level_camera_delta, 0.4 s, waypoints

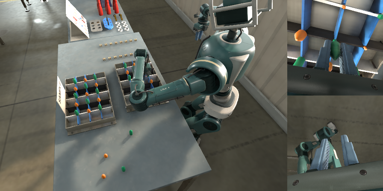R 411 727 1184, 0 100 0, 82 0 57, 24. L -15 807 806, 0 100 0, -96 0 -29, 17. Base. Camera 898, 0 76 65, 100 0 0

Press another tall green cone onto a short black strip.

R500500500499500500500 L501511499500499501483 B500500500
